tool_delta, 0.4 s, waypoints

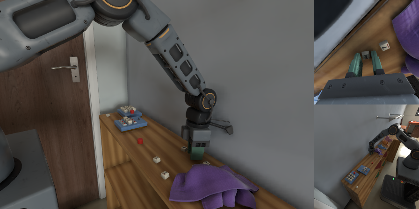R 133 300 462, 0 100 0, 5 0 -100, 26. Base. Camera 318, 1 28 96, 100 -2 0

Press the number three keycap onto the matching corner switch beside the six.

R500500505500500500500 B500500500
